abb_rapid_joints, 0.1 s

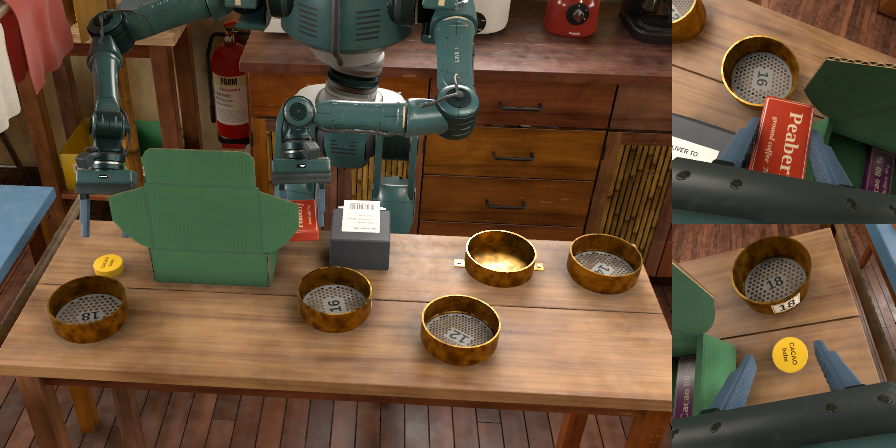R joints 50 67 -67 91 -119 40 21, 560 -387 85, 60 10 -79, 17 -99 0, 69. L joints 68 11 -85 93 -144 95 93, 511 3 127, 52 14 -84, 24 -97 -1, 57. Torso joints 478. Base. Camera 1724 286 1010, -80 -14 -58, -18 98 1
T_ROB_R: MoveAbsJ [49.5,66.7,-66.9,91.4,-118.6,39.9,20.9], vmax, fine, tool0;
T_ROB_R: g_MoveTo 69.3;
T_ROB_L: MoveAbsJ [68.0,10.9,-84.8,93.2,-144.3,94.6,92.9], vmax, fine, tool0;
T_ROB_L: g_MoveTo 56.7;
Set_torso [477.8];
Set_base [0.0,0.0,0.0];

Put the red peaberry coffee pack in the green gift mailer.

T_ROB_L: MoveAbsJ [70.9,1.3,-88.1,84.2,-141.8,91.5,93.1], vmax, fine, tool0;
T_ROB_L: g_MoveTo 48.0;
